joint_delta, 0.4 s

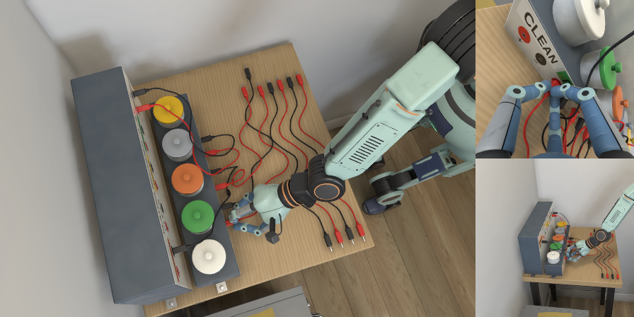R joints -20 38 99 44 -22 27, 650 191 50, 77 4 -63, 36 -85 39, 4, tips 0 -15 146, 1 0 139, -13 7 146. Torso joints 229. Camera 667 385 1026, -6 -33 -94, -97 22 -2

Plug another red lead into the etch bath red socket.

R463406620648424454508t500499499i510506504m498501500
